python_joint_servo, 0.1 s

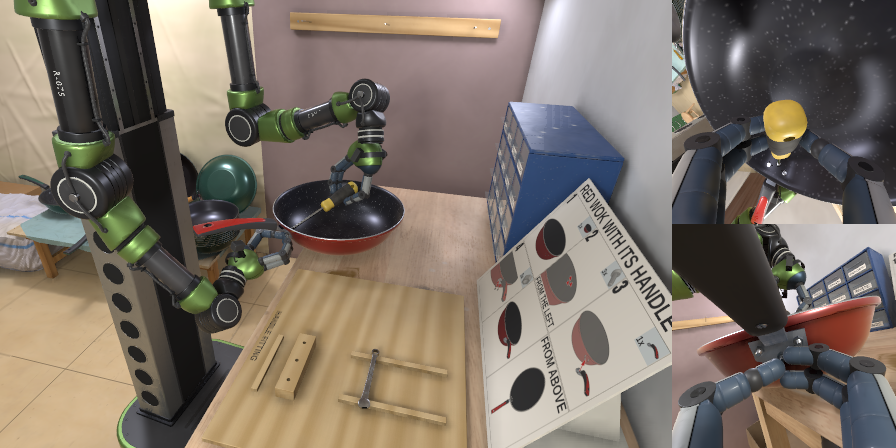R joints -14 -13 54 110 -103 -53, 292 22 929, 55 76 34, 84 -52 -19, 0, tips 0 -8 129, 12 8 130, -12 3 128. L joints -4 -3 117 -160 100 -10, 386 145 997, -44 -7 -90, 81 -45 -36, 25, tips 0 21 144, 12 -21 145, -12 -21 146. Torso joints 753. Base. Camera 679 -742 1439, -29 82 -49, 94 34 2
right.servo_j([-0.244, -0.220, 0.937, 1.922, -1.794, -0.920])
right.gripper.move(0.000)
right.move_thumb(0.000, -0.008, 0.129)
right.move_index(0.012, 0.008, 0.130)
right.move_middle(-0.012, 0.003, 0.128)
left.servo_j([-0.078, -0.054, 2.043, -2.797, 1.748, -0.180])
left.gripper.move(0.025)
left.move_thumb(0.000, 0.021, 0.144)
left.move_index(0.012, -0.021, 0.145)
left.move_middle(-0.012, -0.021, 0.146)
torso.move(0.753)
base.move(0.000, 0.000, 0.000)

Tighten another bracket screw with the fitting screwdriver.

right.servo_j([-0.246, -0.221, 0.942, 1.924, -1.791, -0.918])
right.move_thumb(0.000, -0.003, 0.126)
right.move_index(0.012, -0.001, 0.124)
right.move_middle(-0.012, 0.002, 0.127)
left.servo_j([-0.019, -0.135, 2.116, -2.674, 1.639, -0.305])
left.gripper.move(0.010)
left.move_thumb(0.000, -0.005, 0.133)
left.move_index(0.012, 0.003, 0.135)
left.move_middle(-0.012, 0.002, 0.137)
